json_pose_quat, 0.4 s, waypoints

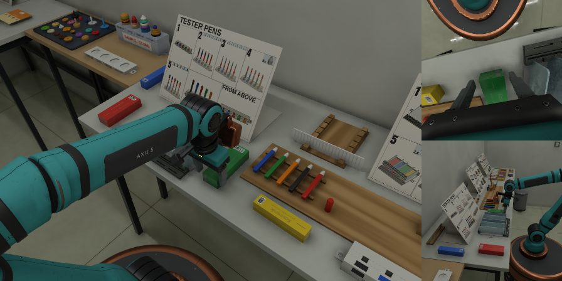R 336 94 38, 10 3 -99, -29 96 0, 74. Base. Camera 36 -436 734, 37 63 -68, 84 -54 -5
{"arm": {"position": [0.336, 0.094, 0.038], "rotation": [0.050, -0.148, 0.988, 0.008], "gripper": 0.074}, "base": [0.000, 0.000, 0.000]}

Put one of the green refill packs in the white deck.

{"arm": {"position": [0.335, 0.093, 0.032]}}
